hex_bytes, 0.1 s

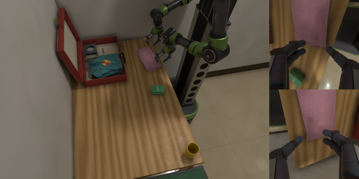R 140 981 1191, -37 91 -18, -88 -40 -25, 47, tips 0 -36 145, 12 28 147, -12 28 147. L 200 980 998, -41 91 -5, 87 41 27, 48, tips 0 38 146, 12 -28 147, -12 -27 147. Base. Camera 1050, 1 80 60, 100 -1 0

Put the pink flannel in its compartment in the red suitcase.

81E8117DA82E7D68BAA1D8008227FB80080E7F68008008007DA7DD7D87EF8017609EB8007DA805800800800800800800800800800
